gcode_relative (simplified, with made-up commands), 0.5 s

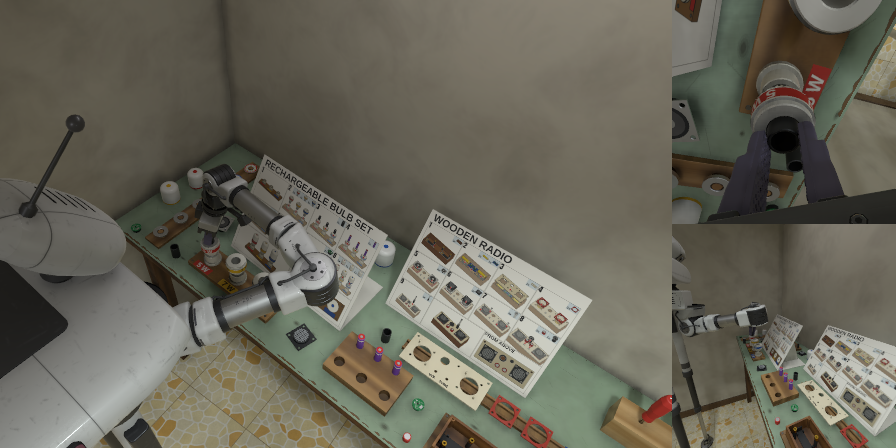R 581 203 118, -11 19 -98, -87 -50 0, 23. Base. Camera 35 -566 1199, 56 37 -74, 62 -78 7

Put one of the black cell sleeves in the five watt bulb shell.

G91 G1 X0.2 Y0.1 Z-3.9 A0.0 B0.0 C0.0 S37.6
